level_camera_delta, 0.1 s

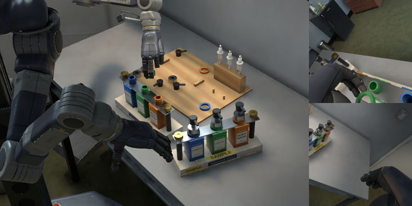R -91 776 763, 0 100 0, 92 0 38, 96, tips 15 -12 123, 21 106 124, 4 106 125, -13 107 122, -28 104 102. L -88 971 1378, 0 100 0, 2 0 100, 33, tips 15 -22 124, 24 -70 125, 6 -69 125, -10 -40 57, -22 -41 51. Base. Camera 1160, -5 63 78, 100 7 0

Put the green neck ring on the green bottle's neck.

R500500500 L484502469500500500485t501486497i499507498m500506498r500499499l500500499 B500500500
